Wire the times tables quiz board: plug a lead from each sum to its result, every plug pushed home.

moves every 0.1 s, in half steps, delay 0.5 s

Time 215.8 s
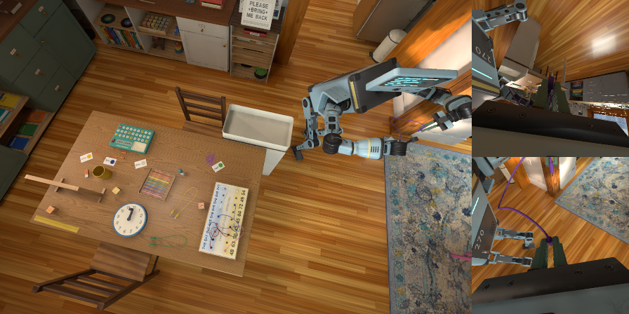C570 R747765369557571541558500419011e647754367 L798765394432571482526500404012e861770469

B576489420
B576489420
B575490421
B574490421
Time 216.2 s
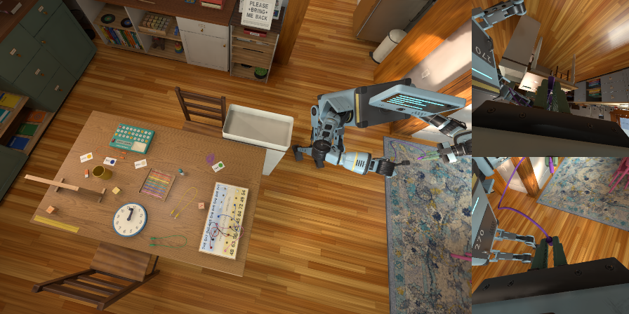C570 R727765335565571527538500407011e630754357 L783765347429571498503500400012e861770406

B573490422
B572490424
B571490425
B570491427
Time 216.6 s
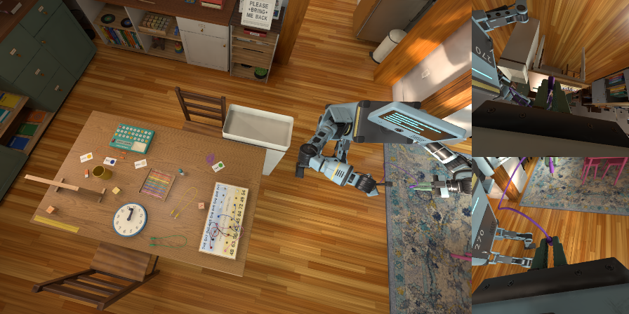C570 R699765306570571510514500401011e610754350 L756765304431571515479500402012e846770343

B567491429
B565492431
B563492433
B560492436
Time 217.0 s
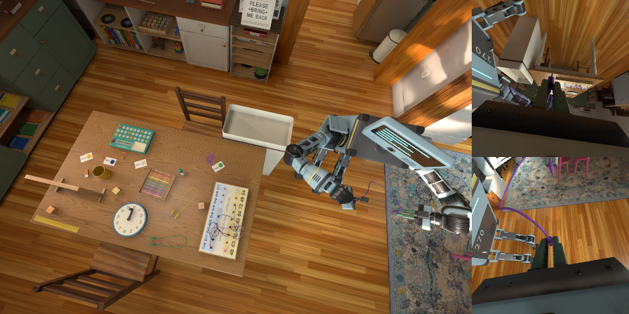C570 R666765285570571494491500400011e589754349 L721765270436571531457500410012e818770287

B557493440
B554494443
B551494446
B548495449
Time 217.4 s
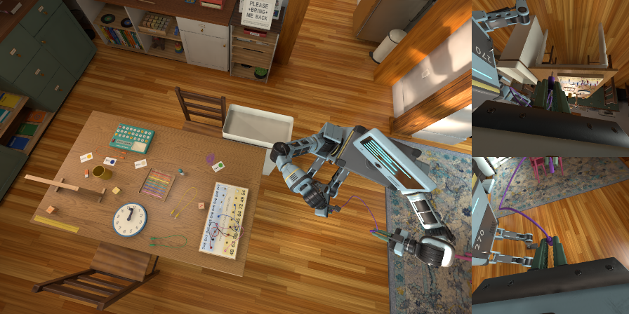C570 R632765273568571479470500404011e571754352 L683765247444571543439500421012e780770243

B545495453
B541496457
B537496461
B533497465
